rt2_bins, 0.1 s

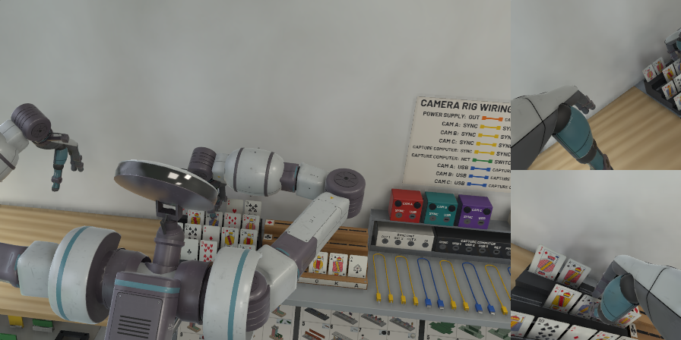R 671 18 141, -5 -7 -100, 99 -15 -4, 2, tips 21 42 153, 24 74 155, 9 54 93. L 490 450 305, 0 0 -100, -100 0 0, 119, tips 21 14 152, 30 -130 154, 6 -130 154. Camera -953 -417 1117, 89 16 -44, 20 -98 4

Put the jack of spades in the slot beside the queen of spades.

0 128 128 126 128 128 128 255 128 128 128 129 128 128 128 128 128 128 128 128 128 128 128 0 128 128 128 128 128 128 128 128 128
